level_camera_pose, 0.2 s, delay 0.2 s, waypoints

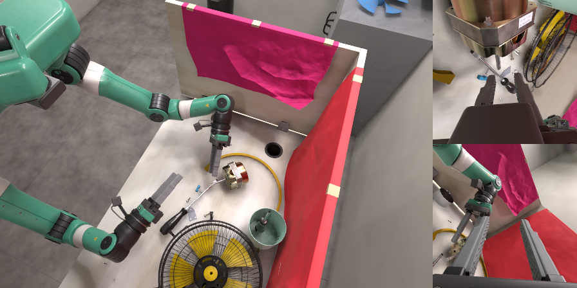R -122 730 311, 61 -11 78, 40 -81 -43, 48. L -14 877 398, -16 63 -76, 32 -70 -64, 28. Base. Camera 1714, 0 86 50, 100 0 0
R469682328561489578540419457048 L497719349484563424532430436028 B500500500

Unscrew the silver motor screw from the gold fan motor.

R469682328562490578540419457048 L495719350482562424528429435028
